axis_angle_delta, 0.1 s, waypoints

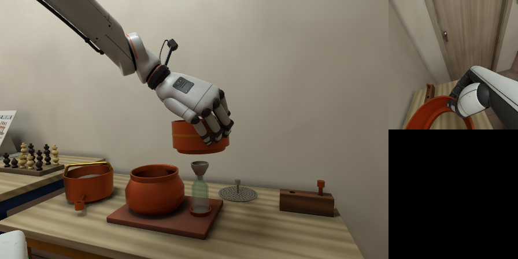R 628 61 303, 67 18 -72, 16 -98 -10, 0, tips 20 56 176, 25 74 178, 6 76 177, -18 72 172, -39 73 155. Camera 204 -403 371, 58 80 -12, 81 -59 -2

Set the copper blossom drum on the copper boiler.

position: -2.3 5.2 -0.6; rotation: 0.34 0.08 0.94 2.7; gripper: 0.1; thumb: 0.6 3.8 -1.8; index: 0.3 -2.4 -1.1; middle: 0.0 -1.0 -0.5; ring: 0.1 -0.4 -0.2; little: 0.0 0.1 0.0
